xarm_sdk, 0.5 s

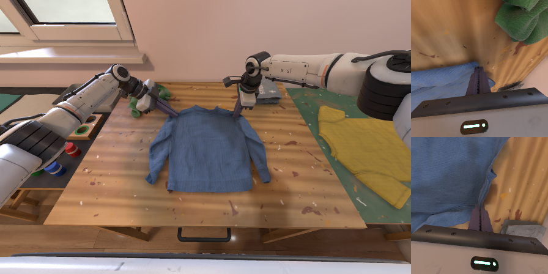R 661 -130 844, 21 9 -97, 98 1 21, 2. L 661 152 844, 18 -58 -80, 98 0 22, 3. Base. Camera 147 1 1305, 63 1 -77, 1 -100 0
right.set_servo_cartesian([661.4, -129.7, 843.6, 167.6, -4.9, 91.6])
right.set_gripper_position(16)
left.set_servo_cartesian([661.1, 152.1, 844.1, 164.5, 34.2, 81.3])
left.set_gripper_position(17)
base.move(0.0, 0.0, 0.0)

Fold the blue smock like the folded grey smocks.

right.set_servo_cartesian([663.4, -130.0, 843.3, 167.0, -4.9, 91.6])
right.set_gripper_position(0)
left.set_servo_cartesian([662.9, 152.8, 842.9, 164.1, 34.2, 81.2])
left.set_gripper_position(33)
base.move(0.1, 0.0, 0.0)
